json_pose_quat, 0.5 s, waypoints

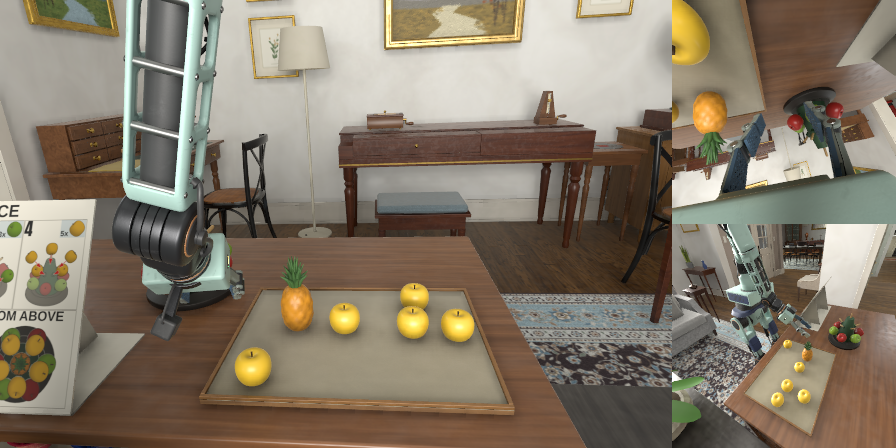R 484 -65 106, 72 24 -65, -28 96 4, 70. Base. Camera -77 -361 417, 93 14 -33, 14 -99 -5
{"arm": {"position": [0.484, -0.065, 0.106], "rotation": [0.411, -0.122, 0.900, 0.077], "gripper": 0.070}, "base": [0.000, 0.000, 0.000]}

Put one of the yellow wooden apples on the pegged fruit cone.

{"arm": {"position": [0.414, -0.141, 0.100], "rotation": [0.255, -0.225, 0.939, 0.054]}}
